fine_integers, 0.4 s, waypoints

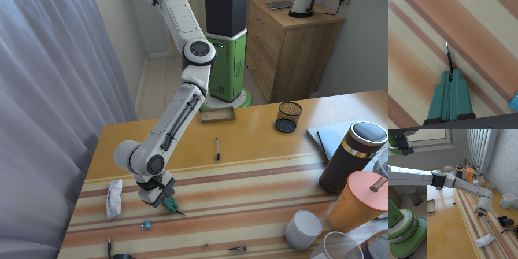R 792 406 17, -6 34 -94, 99 17 0, 2. Camera 917 686 620, -49 -52 -70, -65 75 -10
79195,40588,1745,-18421,-21851,-3234,241

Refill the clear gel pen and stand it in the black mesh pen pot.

73492,41718,4437,-18412,-21868,-3235,0
